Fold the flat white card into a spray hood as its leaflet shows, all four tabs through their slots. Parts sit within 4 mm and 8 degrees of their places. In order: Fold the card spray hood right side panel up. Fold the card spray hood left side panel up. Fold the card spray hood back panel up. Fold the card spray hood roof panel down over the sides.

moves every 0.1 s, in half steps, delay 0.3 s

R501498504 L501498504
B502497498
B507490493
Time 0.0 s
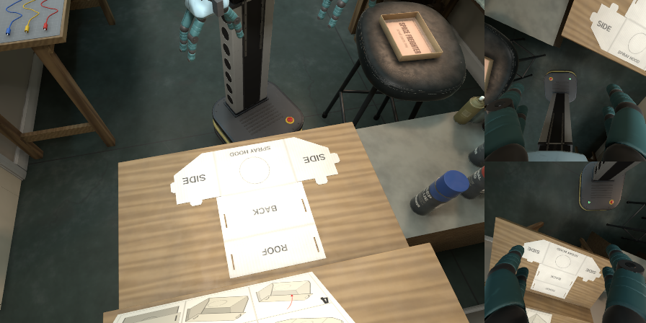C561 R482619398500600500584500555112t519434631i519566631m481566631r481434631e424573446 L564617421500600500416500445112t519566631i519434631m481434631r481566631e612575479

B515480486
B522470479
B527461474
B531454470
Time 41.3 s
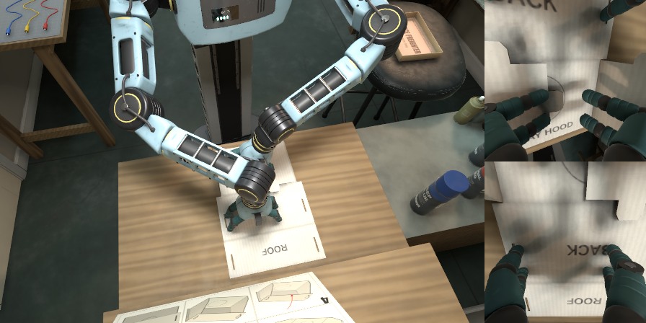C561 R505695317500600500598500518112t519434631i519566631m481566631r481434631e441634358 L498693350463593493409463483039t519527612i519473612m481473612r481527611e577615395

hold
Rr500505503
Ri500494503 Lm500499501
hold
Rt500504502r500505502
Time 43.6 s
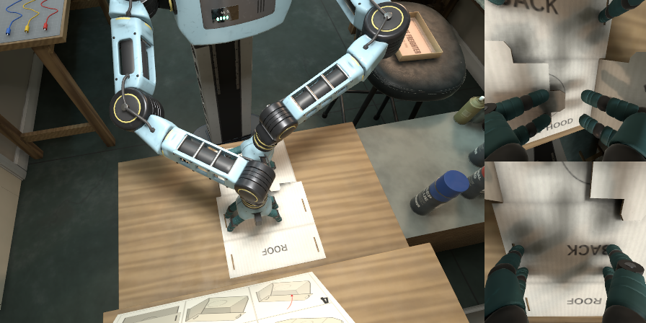C561 R505695317500600500598500518112t519434631i519566631m481566631r481434631e441634358 L500689350465593493408464483036t519525610i519474611m481474611r481526610e579613395

L567454512503500489500i500506500m500506500r500495500
R498510501 L569466512504500487500t500495500i500505500m500505500r500495500
R498480493501502498500 L569482508507500477500t500495500i500505500m500505500r500495500
R494450484502502494500 L567496505507500469500t500495500i500505500m500505500r500495500
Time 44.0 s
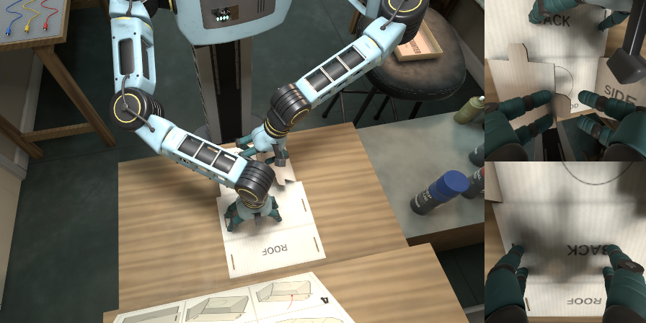C561 R505695317500600500598500518112t519434631i519566631m481566631r481434631e441634358 L510677352471595494406470483027t519520609i519477609m481478609r481521609e587604399

R480440477503500484500i500496501m500498501r500503501 L565508505510500461500t500495500i500505500m500505500r500495500e482470490
R465446479506500475500t500498499i500503499m500502499r500498499 L562512508508500459500t500495500i500505500m500505500r500495500
R449464481506500466500i500505498r500496499 L552510507507500462500t500495500i500505500m500505500r500495500
R445474481508500461500m500503499 L540508506505500470500t500495500i500505500m500505500r500495500
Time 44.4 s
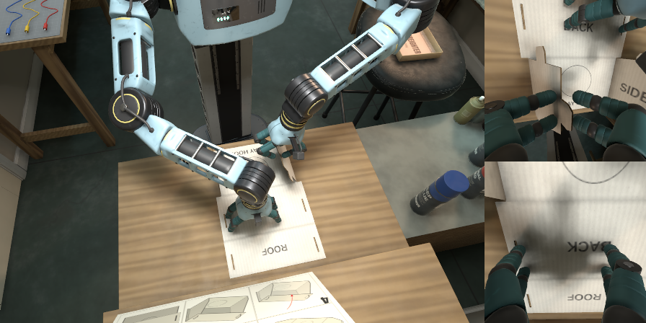C561 R505691315502600500598498518108t519437632i519561633m481563632r481438632e438632357 L523675353484599497403483482015t519514609i519483609m481484609r481516609e589599401

R444480479508500459500t500499500 L525504501504500480500t500495500i500505500m500505500r500495500
R444482479508500459500 L512502502t500495500i500505500m500505500r500495500
R444482479508500459500 Lt500498500i500505500m500505500r500495500
R444482479508500459500 Lt500499499i500502498m500502498r500499499
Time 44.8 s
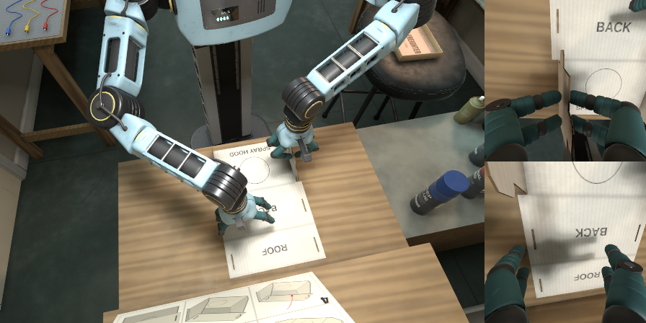C561 R498684312520598503596480517112t519435631i519565632m481565632r481435632e428632359 L531676354502600500402503482004t519509609i519488609m481489609r481511609e587597400

R444482479508500459500 Lt500497497i500505495m500505495r500496496
R446482480506500458500 Lt500495495i500508493m500508493r500493493
R451482481506500458500 Lt500494495i500509493m500508493r500492493
R461482484506500458500 Lt500495496i500508494
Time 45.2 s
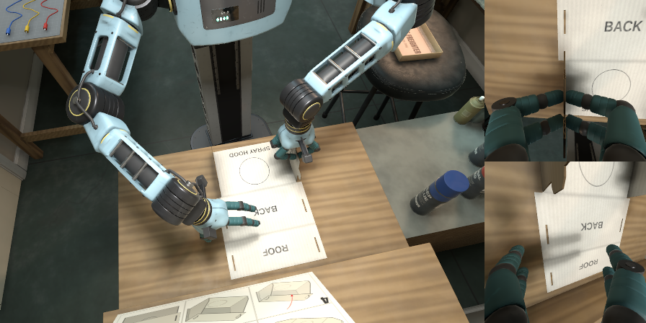C561 R488681308544590508588456516112t519434631i519566631m481566631r481434631e416634363 L533676354507600501402507482000t519506610i519492610m481492610r481507610e585596399

R476484491506500458500 L501498502t500495497m500507495r500493495
R491484495508500459500 L501496502498500499500
R501484498508500459500 L502490509492500500500
R506486500508500461500 L499486516484500497500
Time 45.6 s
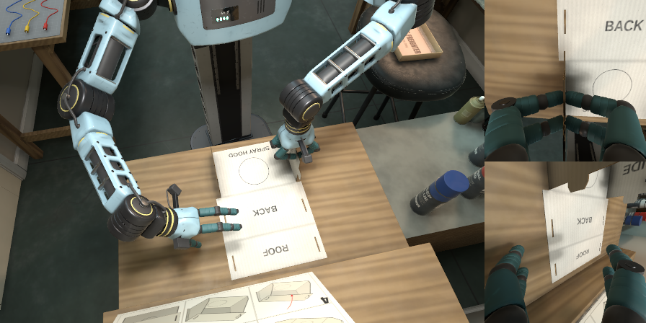C561 R479677304567573513572431513112t519434631i519566631m481566631r481434631e409636367 L533677354507600501402507482000t519506608i519493608m481493608r481506608e585596399

R508498502506502464500 L498482522480500496500
R511512503505502468500 L497480524478500496500
R511528503502500478500 L498482520482500497500
R513538504 L497488516486502498500
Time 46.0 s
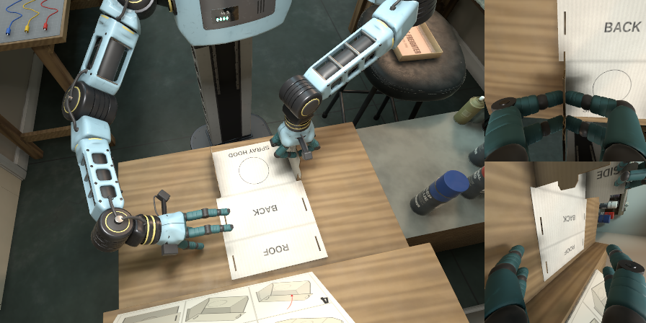C561 R479675303582556516555417510112t519434631i519566631m481566631r481434631e411638368 L533675355508600497402507481000t519505608i519493608m481493608r481506608e587595400

R511530505 L499494510
hold
L501498504
hold
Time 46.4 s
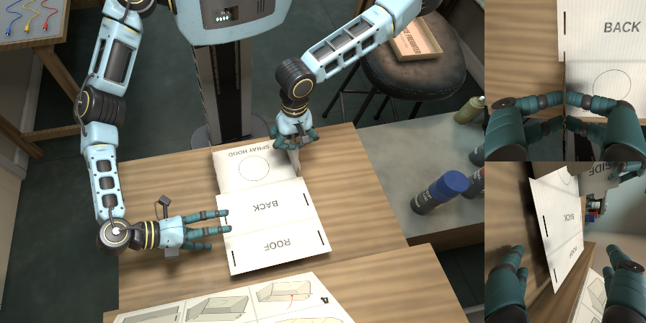C561 R481679303589542517541409508112t519434631i519566631m481566631r481434631e416642368 L532672358510598485402507481000t519505608i519493608m481493608r481506608e589591402

hold
hold
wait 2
L503500505
R503496503 L505500506
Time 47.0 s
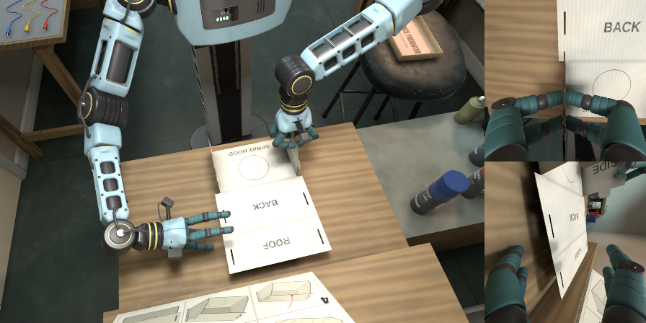C561 R482680303589542517541409508112t519434631i519566631m481566631r481434631e416642368 L532672358510598485402507481000t519505608i519493608m481493608r481506608e589591402

hold
hold
L501498502
hold
L501498502498500499500
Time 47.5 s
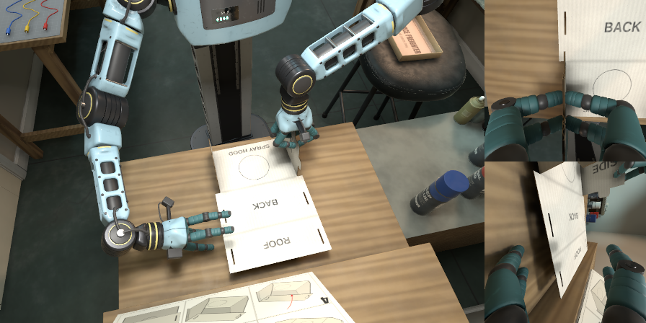C561 R482680303589542517541409508112t519434631i519566631m481566631r481434631e416642368 L532672359510598485402507481000t519505608i519493608m481493608r481506608e589591403

R517500507
R536500511
R552498514
R557498513 L501500502
R551498511 L505504497505500506500
R541498510 L511510491511500512500
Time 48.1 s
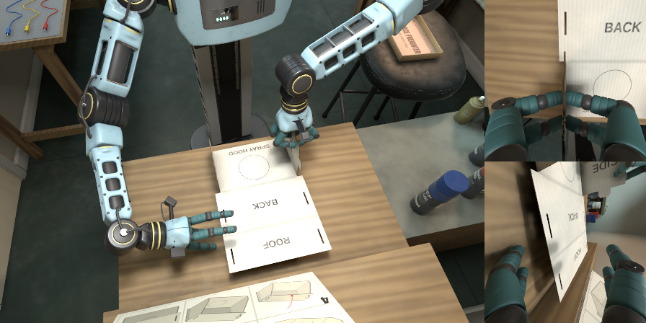C561 R486680304589542517541409508112t519434631i519566631m481566631r481434631e417643368 L532672359510598484402507481000t519505608i519493608m481493608r481506608e589591403

R525498507 L515512486516500517500
L517514484517500520500
L514512488514502517500
L511510491511502514500
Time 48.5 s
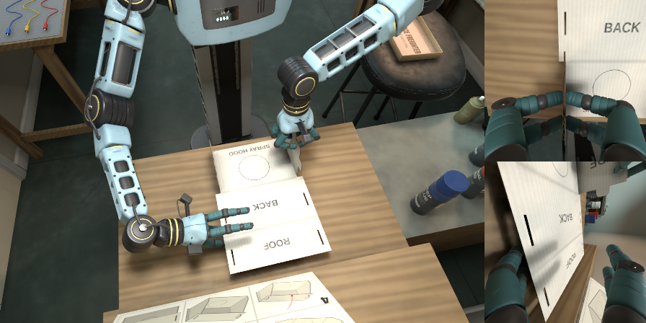C561 R494680305589542517541409508112t519434631i519566631m481566631r481434631e420644368 L533673358506599488402504481000t519505608i519493608m481493608r481506608e591593403

L506506495506500508500
L502502499
hold
hold
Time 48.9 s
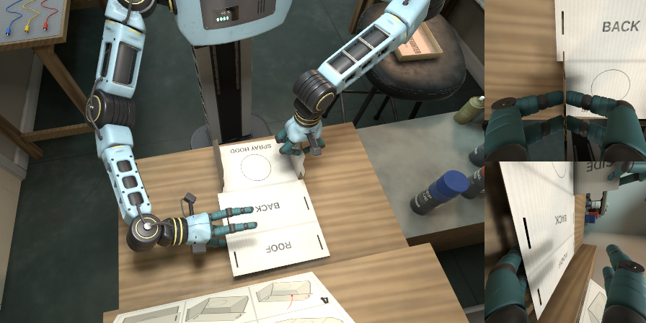C561 R495680305589542517542409508112t519434631i519566631m481566631r481434631e420644368 L535675355496600497402496482000t519505608i519493608m481493608r481506608e593597404

Li500507495m500506497r500495497
Lt500498499i500503498m500502499r500498499
Lt500501500i500499500m500499500r500501500
Lt500503500i500497500m500497500r500503500
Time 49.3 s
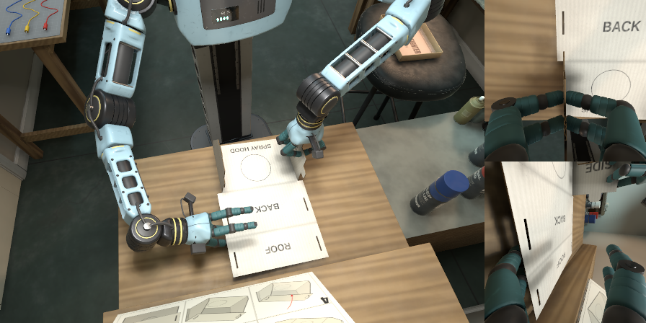C561 R495680305589542517541409508112t519434631i519566631m481566631r481434631e420644368 L535676355495600498402495482000t519505608i519493608m481493608r481506608e593597404

Lt500505499i500495499m500495499r500505499
Lt500515500i500486500m500486500r500515500
Lt500520503i500482503m500482503r500519503
Lt500515503i500486503
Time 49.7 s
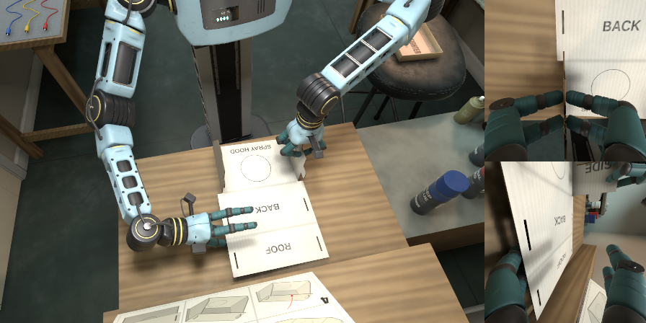C561 R495680305589542517541409508112t519434631i519566631m481566631r481434631e420644368 L535676355495600498402495482003t519508608i519490609m481490608r481509608e593597404

Lr500509503
Lt500502501
Lr500501501
hold
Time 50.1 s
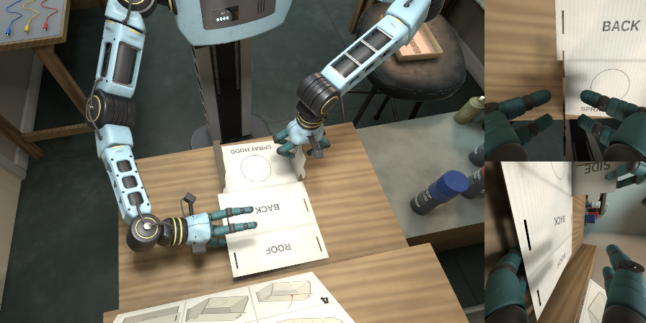C561 R495680305589542517541409508112t519434631i519566631m481566631r481434631e420644368 L535676355495600498402495482036t519526611i519474611m481475611r481525611e593597404

hold
L501500502499500502500
hold
L503500505500500506500
L505498506499500510500
L504498507498500514500
L506498508497500516500
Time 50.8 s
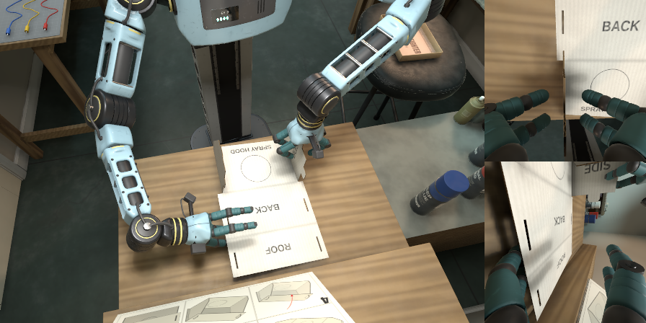C561 R495680305589542517541409508112t519434631i519566631m481566631r481434631e420644368 L535676355495600498402494482038t519527612i519473611m481473611r481527612e594597404

L506500508496500520500
L508500509496502522500
L508500509496500522500
L508500509496500520500
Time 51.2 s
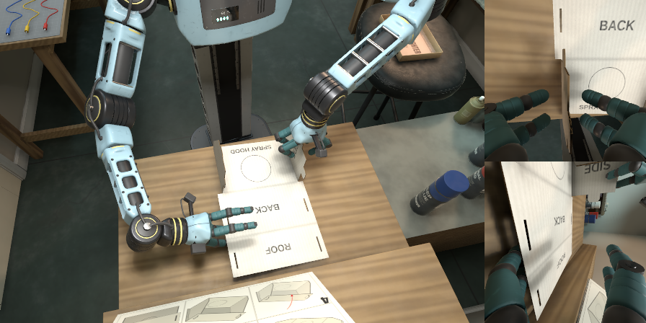C561 R495680305589542517541409508112t519434631i519566631m481566631r481434631e420644368 L536676356488599497403487482038t519527612i519473611m481473611r481527612e597598407

L506500508497500518500
L505500506498500514500
L503500503499500510500
hold
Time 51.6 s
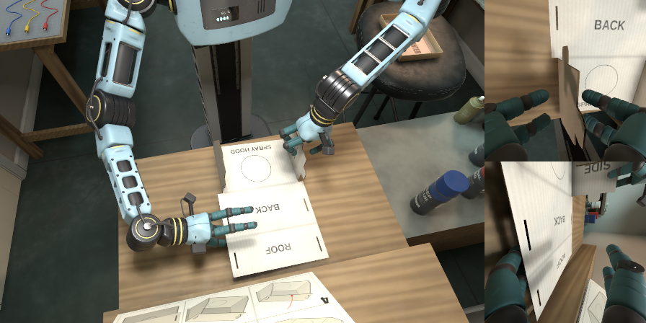C561 R495680305589542517541409508112t519434631i519566631m481566631r481434631e420644368 L537676357475597494405475483038t519527612i519473611m481473611r481527612e602601412

hold
hold
hold
hold
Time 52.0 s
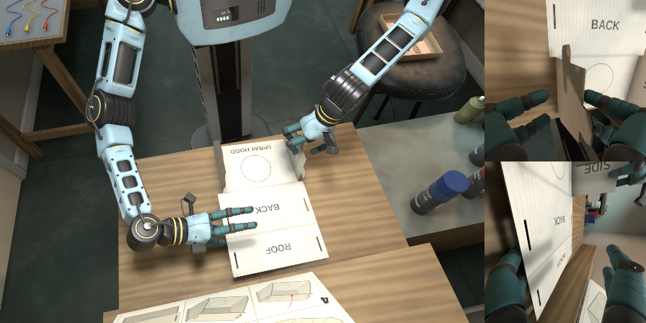C561 R495680305589542517541409508112t519434631i519566631m481566631r481434631e420644368 L537676357469595494407468483038t519527612i519473611m481473611r481527612e605603415

L499498504
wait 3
L509500505
L517502507
L519502508
L515502505
L510500503
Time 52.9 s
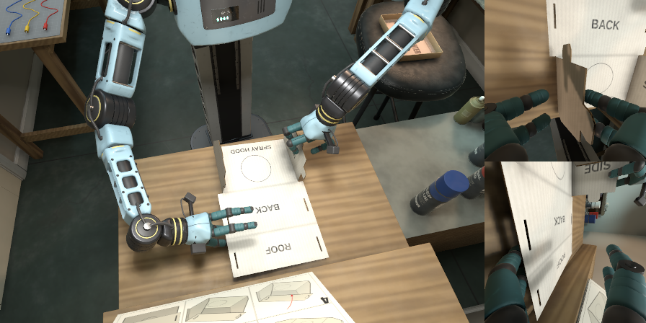C561 R495680305589542517541409508112t519434631i519566631m481566631r481434631e420644368 L538676358468595494407468483038t519527612i519473611m481473611r481527612e606603416

L508500502
hold
L503500503
hold
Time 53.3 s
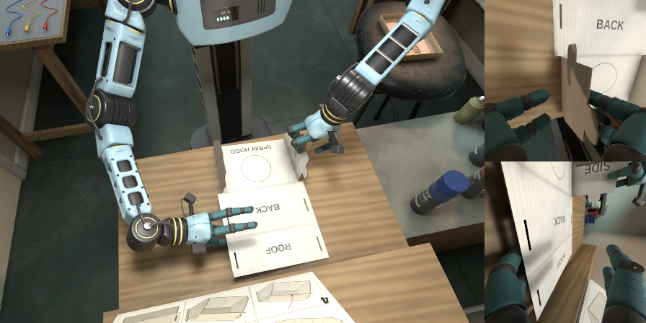C561 R495680305589542517541409508112t519434631i519566631m481566631r481434631e420644368 L540676358468595494407468483038t519527612i519473611m481473611r481527612e606603417

hold
L501498502
hold
hold
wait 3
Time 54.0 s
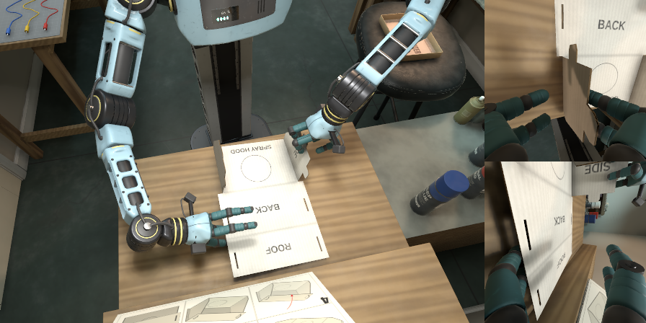C561 R495680305589542517541409508112t519434631i519566631m481566631r481434631e420644368 L541676358468595494407468483038t519527612i519473611m481473611r481527612e607603418

hold
hold
L501500502
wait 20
L491498502t500512511i500486514m500487514r500513513
L480494504t500522519i500478520m500478520r500522519
L470480531496498493500t500535517i500464517m500464517r500536517e497476497
L465466561492496485500t500525509i500475509m500474509r500526509e499458504
L470456587487496475500t500514502i500482502m500482502r500518502
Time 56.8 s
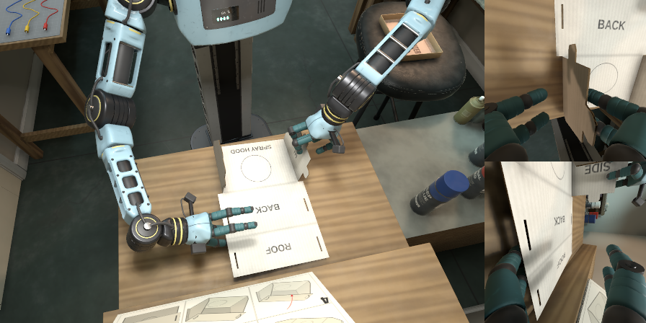C561 R495680305589542517541409508112t519434631i519566631m481566631r481434631e420644368 L540676358468595494407468483060t519538623i519462623m481463623r481537623e606603417

L474454594484494468500t500506500
L468460586483494468500
L455472566480494469500
L431490536474494474500
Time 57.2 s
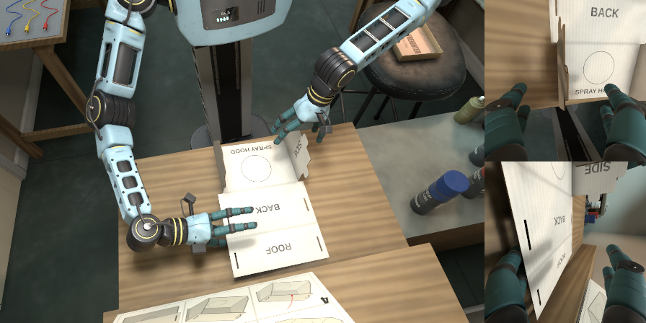C561 R495680305589542517541409508112t519434631i519566631m481566631r481434631e419644368 L535671368478597488404477482111t519564631i519436632m481436632r481564631e607597418

L410504509471496477500
L394514491468498480500
L391518486467500484500
L401524483465500485500
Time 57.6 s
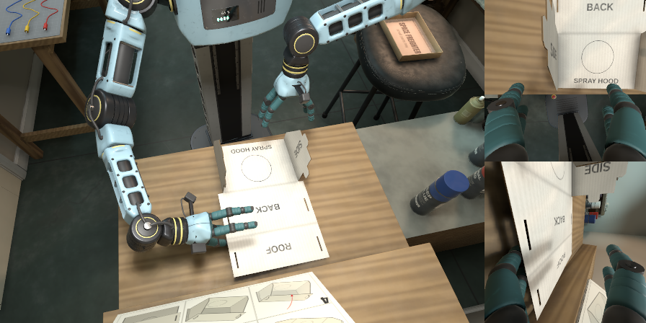C561 R495680306589542517541409508112t519434631i519566631m481566631r481434631e420644368 L525667378499596472402493480112t519566631i519434631m481434631r481566631e596589408

L419528478462500487500
L449538468462500489500
L475548459459500492500
L491554453458500494500
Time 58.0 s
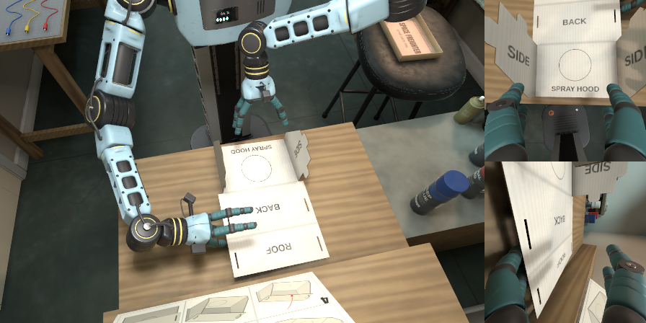C561 R495680305589542517541409508112t519434631i519566631m481566631r481434631e420644368 L509670374508589456402499481112t519566631i519434631m481434631r481566631e577589396

L495554453458500494500
L497546461466502494500
L498534470473502494500
L501520484
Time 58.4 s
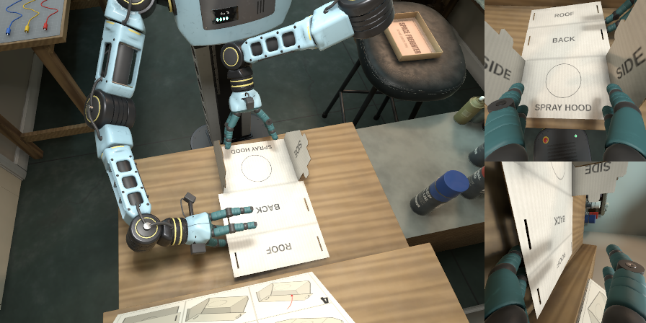C561 R495680305589542517541409508112t519434631i519566631m481566631r481434631e420644368 L503679365514573433402500480112t519566631i519434631m481434631r481566631e558596390

hold
hold
hold
hold
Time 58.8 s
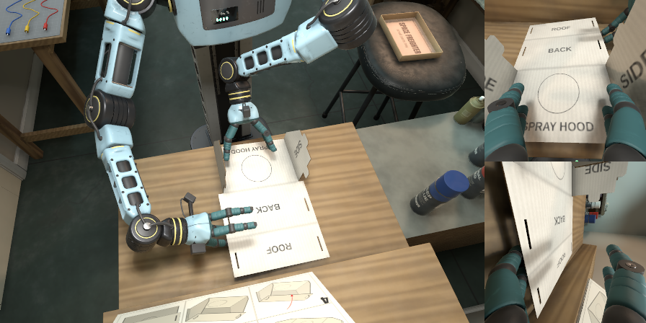C561 R495680305589542517541409508112t519434631i519566631m481566631r481434631e420644368 L503684361515564425402500481112t519566631i519434631m481434631r481566631e553600389

hold
hold
L504500501
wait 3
L501502502
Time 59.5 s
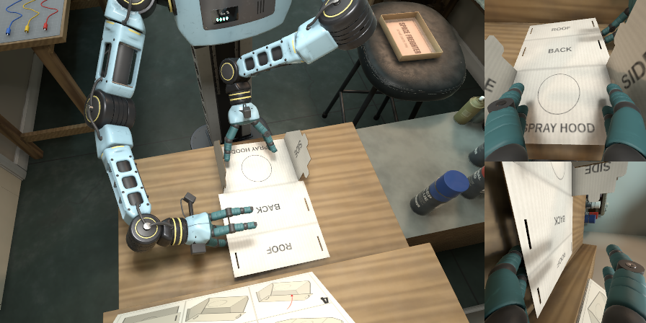C561 R495680305589542517541409508112t519434631i519566631m481566631r481434631e420644368 L503684361515565425402500481112t519566631i519434631m481434631r481566631e553600389

L501512502
L501524502
L501532502
L501532502
L501530504
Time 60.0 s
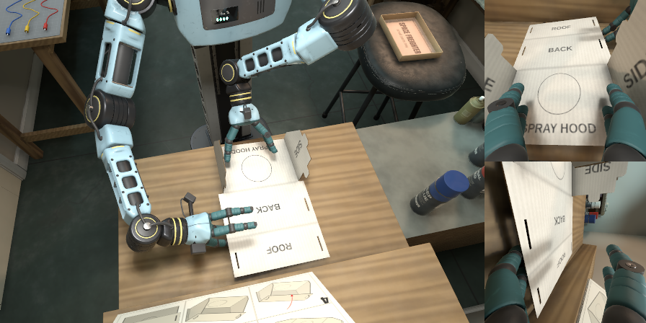C561 R495680305589542517541409508112t519434631i519566631m481566631r481434631e420644368 L503686361515565425402500481112t519566631i519434631m481434631r481566631e553602389

L501526502
L501522502
L501520502
L501516502500500500500
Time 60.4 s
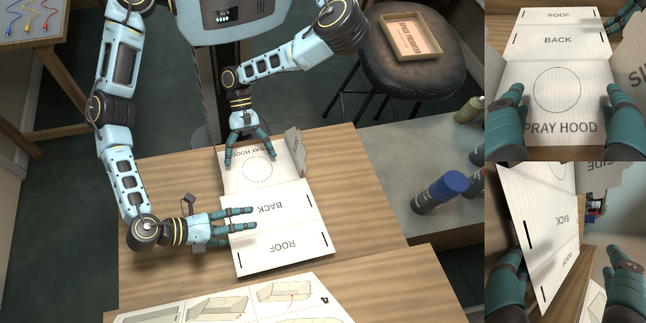C561 R495680305589542517541409508112t519434631i519566631m481566631r481434631e420644368 L503691361515564425402500481112t519566631i519434631m481434631r481566631e551605389

Rt500501500 L501514502
L501512502m500501500
L501510502
Rt500502501
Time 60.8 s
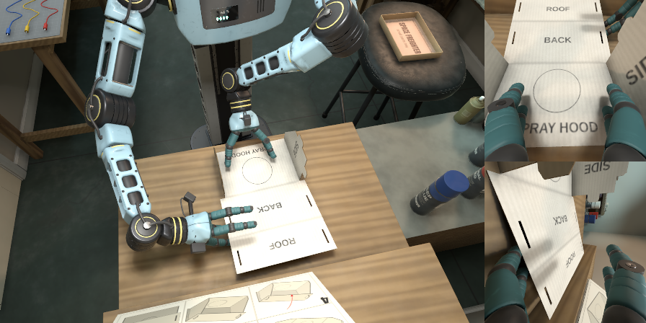C561 R495680306589542516541409508112t518433631i519566631m481566631r481434631e420644368 L503692361515564424402500481112t519566631i519434631m481433631r481566631e551606389

Lm500501500
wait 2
R511476497500496500500
R519454493500494500500t500502501
R518436497500494500500t500503501 Lm500502501
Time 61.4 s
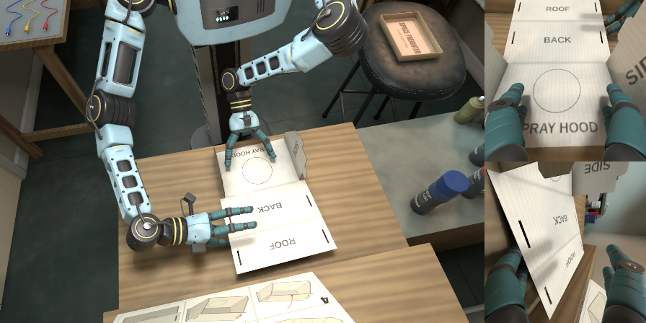C561 R495680306589542517541409508112t519433631i519566631m481566631r481434631e420644368 L503692361514564425402500481112t519566631i519434631m481433630r481566631e551606389

R510432507500496500500
R502430521t500505502
R499432531 Lr500501500
R496438541t500505502 Lr500502500
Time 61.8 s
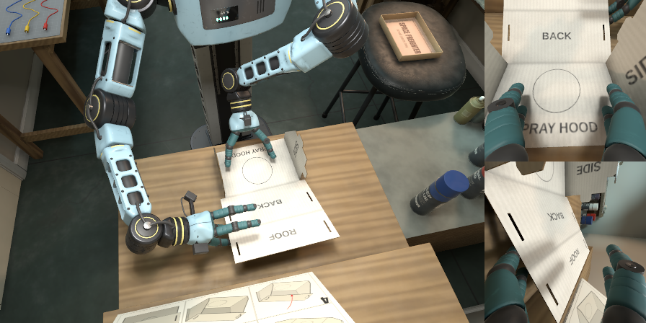C561 R497673305588543519542409509112t519432630i519566631m481566631r481434631e421642366 L503692361514564425402500481112t519566631i519434631m481433630r481565631e551606389

R494446548t500505502 Lm500503502r500502499
R493458546t500504501
R493470538
R495482524
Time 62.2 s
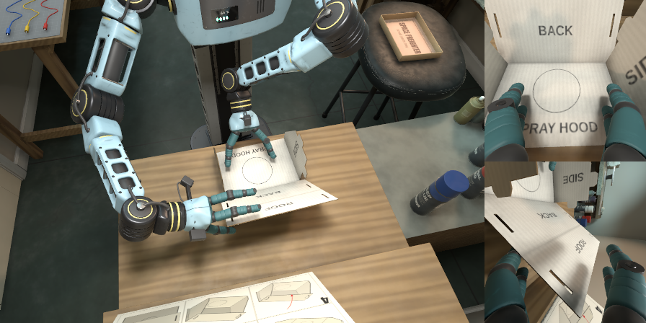C561 R496662310588543519542410510112t519434631i519566631m481566631r481434631e414640367 L503692361515564425402500481112t519566631i519434631m481433631r481566632e551606389

R498492512t500501500 Lm500503501
Rt500499500 Lm500504501
hold
Rt500499500
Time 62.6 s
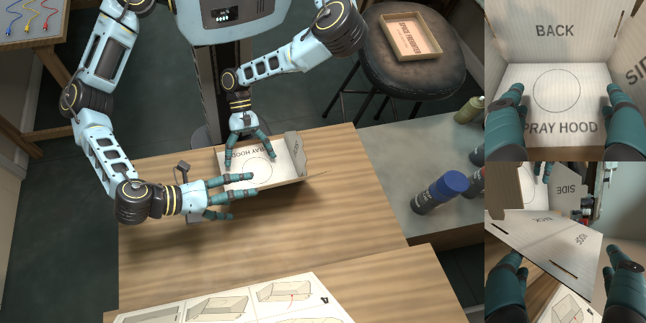C561 R495657316588542519541409510112t519437632i519566631m481566631r481434631e407640371 L503692361515564425402500480112t519566631i519434631m481433631r481566631e551606389

Rt500499500
hold
hold
Rt500499499
hold
R502500501
Rt501499500
hold
R499500502 Lm500504502
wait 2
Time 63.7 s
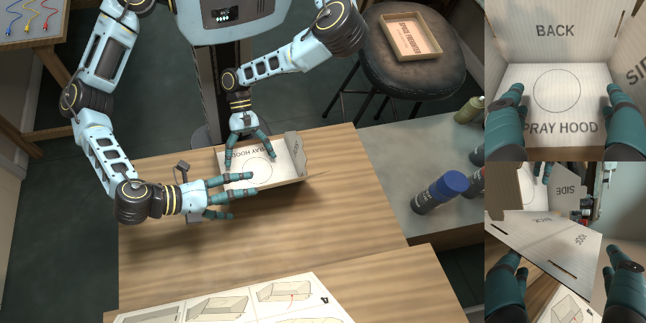C561 R495657316588542520541409510112t519433631i519566631m481566631r481434631e407640371 L503692361515564425402500480112t519566631i519434631m481434631r481566631e551606389

R501498504
R500498508
R500496513
R500494515t500501500
R500494515
R500494515e498506506 Lm500505501
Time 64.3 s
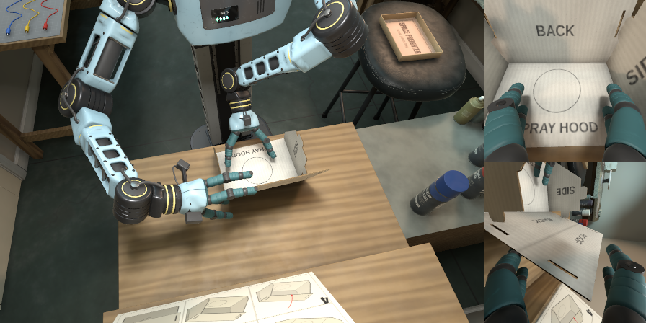C561 R495657317588542520541409510112t519433631i519566631m481566631r481434631e406640371 L503692361515564425402500480112t519566631i519434631m481434631r481566631e551606389

R498494514
R500494515
R498496514 Lm500505502
R497496516t499501501 Lr500501501
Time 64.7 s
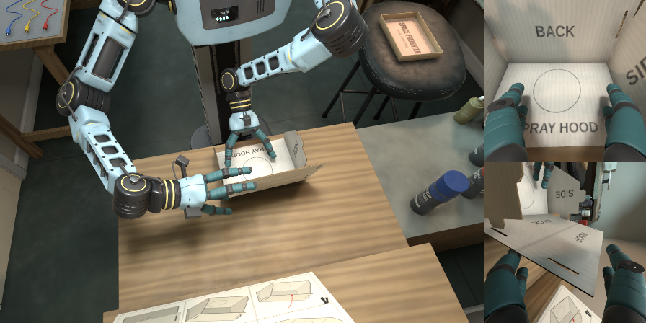C561 R494656319588542520541409510112t519434631i519566631m481566631r481434631e405640372 L503692361515564425402500480112t519566631i519434631m481434631r481566631e551606389

R497496516
R497496516 Lr500501500
R498496514
R498496514
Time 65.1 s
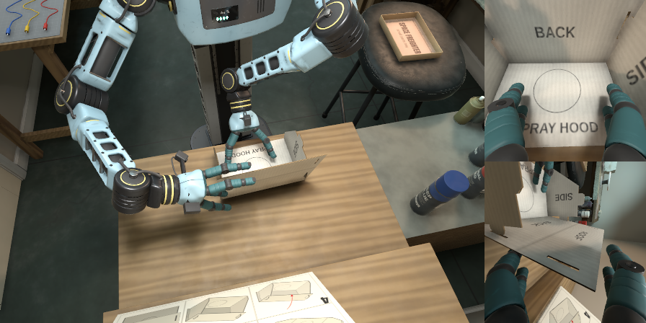C561 R494655322588542520541409510112t518433631i519566631m481566631r481434631e403640374 L503692361515564425402500480112t519566631i519434631m481434631r481566632e551606389

R500496515t501502500
R499496516
R499496516
R498498514
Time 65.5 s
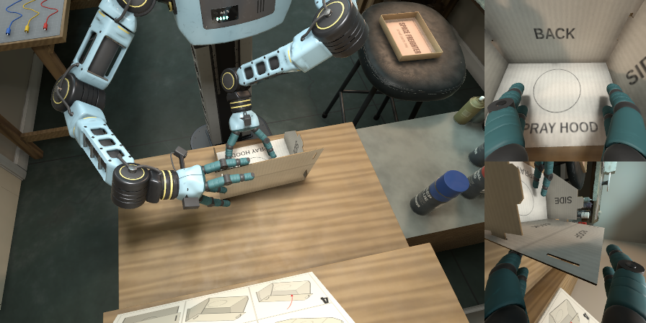C561 R493655324588542519541409510112t518434631i519566631m481566631r481434631e401640375 L503692361515564425402500480112t519566631i519434631m481434631r481566631e551606389

R498498514
R498498512502498501500
Rt501500500
R500500506
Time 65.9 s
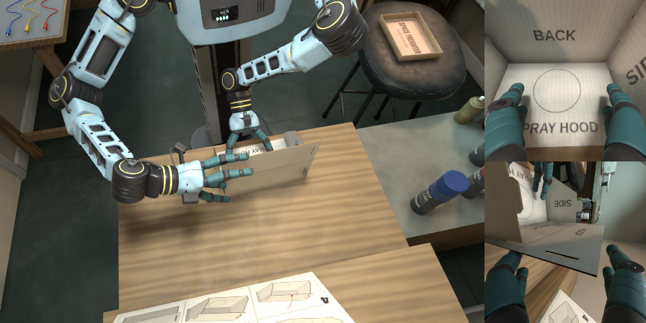C561 R493654326588542519541409510112t518435631i519566631m481566631r481434631e399639376 L503692361515564425402500480112t519566631i519434631m481434631r481566631e551606389

Rt501500500
Lr500500499
Rt501499500
R502486499500502500500 Lm500505503
R505464491498502499500
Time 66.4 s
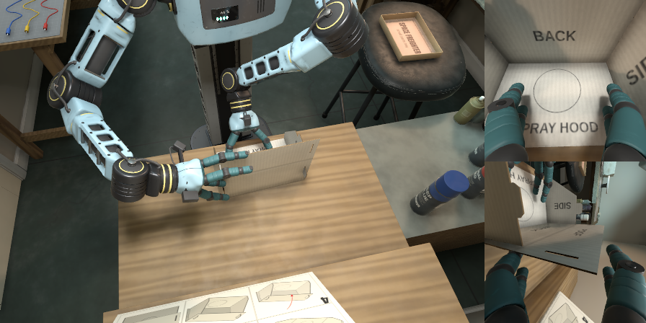C561 R493654327588542521541409510112t518435631i519566631m481566631r481434631e399639377 L503692361515564425402500481112t519566631i519434631m481434631r481567631e551606389

R509442492496500499500
R509430497494500498500 Lm500506502
R511426505492500498500t499500500
R510424509492500500500 Lr500500501
